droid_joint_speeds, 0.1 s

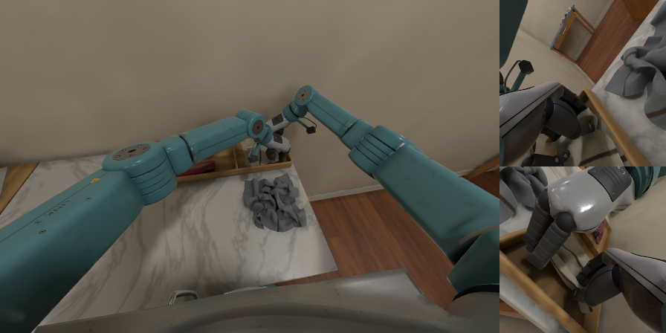R joints 72 18 -57 39 92 -68 -89, 637 -156 870, 23 1 -97, -3 100 0, 15, tips 15 31 125, 21 61 125, 4 62 126. L joints 77 -10 -86 46 84 -45 -42, 545 -160 870, 22 1 -97, -3 100 0, 15, tips 15 -31 125, 21 -61 126, 4 -62 125. Torso joints 309. Base. Camera 142 -9 1357, 60 -8 -79, -13 -99 0

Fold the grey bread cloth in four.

[0.01, 0.00, 0.00, 0.01, 0.00, -0.01, 0.02, 0.79, 0.002, -0.012, -0.001, 0.000, 0.012, -0.002, -0.002, 0.014, -0.001, 0.01, -0.03, 0.02, -0.05, 0.02, -0.02, -0.04, 0.78, 0.000, 0.013, 0.005, 0.000, -0.016, 0.003, -0.002, -0.024, -0.003, 0.000, 0.000, 0.000, 0.00]
